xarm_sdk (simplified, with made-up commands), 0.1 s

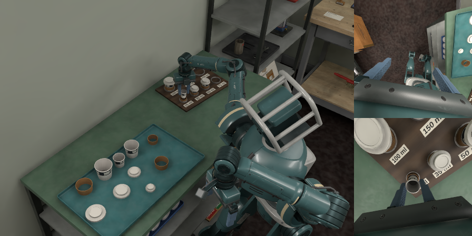R 14 -750 73, 0 0 -100, -98 18 0, 35. L 377 176 428, 0 0 -100, 0 -100 0, 110. Base. Camera 820 736 1422, -34 -66 -67, -90 44 2
right.set_servo_cartesian([13.6, -749.5, 72.8, -179.8, -0.2, -100.4])
right.set_gripper_position(271)
left.set_servo_cartesian([377.4, 176.0, 428.3, 180.0, -0.1, 0.0])
left.set_gripper_position(850)
base.move(0.0, 0.0, 0.0)

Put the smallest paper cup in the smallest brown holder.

right.set_servo_cartesian([14.6, -749.5, 56.8, -179.8, -0.2, -100.4])
right.set_gripper_position(267)
left.set_servo_cartesian([377.5, 175.8, 428.2, 180.0, -0.1, 0.0])
base.move(-0.3, 0.0, 0.0)
